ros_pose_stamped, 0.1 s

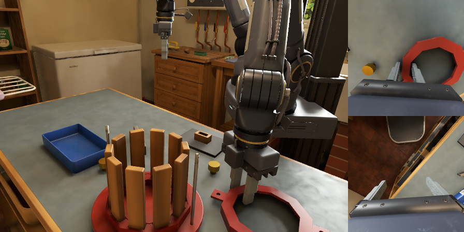R 444 -37 1022, 0 0 -100, 0 100 0, 110. L 253 541 834, 0 0 -100, -43 90 0, 32. Base. Camera 402 954 1180, 0 -92 -40, -100 -1 3
right_pose: {position: {x: 0.4441, y: -0.0370, z: 1.0222}, orientation: {x: 0.000, y: -1.000, z: 0.001, w: 0.001}}
right_gripper: {position: 0.1100}
left_pose: {position: {x: 0.2534, y: 0.5414, z: 0.8338}, orientation: {x: -0.220, y: 0.976, z: -0.001, w: 0.001}}
left_gripper: {position: 0.0318}
base: {forward: 0.0000, left: 0.0000, turn_left: 0.000}

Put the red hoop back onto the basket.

right_pose: {position: {x: 0.4441, y: -0.0369, z: 1.0221}, orientation: {x: 0.000, y: -1.000, z: 0.000, w: 0.000}}
left_pose: {position: {x: 0.2529, y: 0.5416, z: 0.8339}, orientation: {x: -0.220, y: 0.976, z: 0.000, w: 0.002}}
left_gripper: {position: 0.0087}
base: {forward: 0.0000, left: -0.0001, turn_left: 0.000}
